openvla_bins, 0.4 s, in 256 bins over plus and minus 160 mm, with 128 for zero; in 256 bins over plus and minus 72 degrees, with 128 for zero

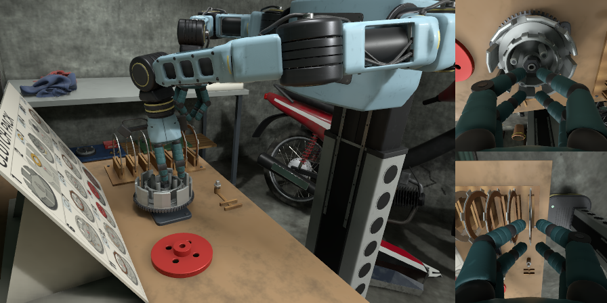R -105 -106 911, -5 93 37, 87 -14 48, 12, tips 19 -14 131, 19 14 131, -19 14 131, -19 -14 131. L -124 44 707, 9 91 41, -27 -37 89, 13, tips 19 14 131, 19 -14 131, -19 -15 131, -19 14 131. Base. Camera 391, 6 -93 -37

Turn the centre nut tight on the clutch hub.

128 128 128 128 128 128 29 128 128 128 128 128 128 128 128 128 128 128 128 126 135 133 129 108 120 28 128 128 128 128 128 128 128 128 128 128 128 128 128 128 128
